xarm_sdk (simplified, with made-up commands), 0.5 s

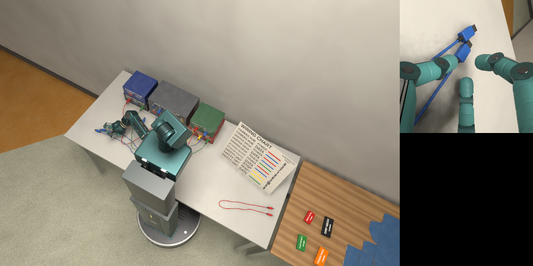R 177 578 839, -20 80 -56, 77 48 41, 25, tips 0 -21 153, 18 10 153, -18 10 153. Base. Camera -345 -269 2449, 44 16 -88, 47 -88 8
arm.set_servo_cartesian([176.8, 577.5, 839.2, 143.9, -45.9, 149.6])
arm.set_gripper_position(144)
arm.move_thumb(0.0, -20.8, 152.9)
arm.move_index(18.1, 10.4, 152.8)
arm.move_middle(-18.0, 10.4, 152.7)
base.move(0.0, 0.0, 0.0)

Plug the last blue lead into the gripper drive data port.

arm.set_servo_cartesian([171.4, 591.9, 821.6, 144.1, -45.9, 148.6])
arm.move_index(17.7, 10.8, 153.2)
arm.move_middle(-18.0, 10.0, 152.8)
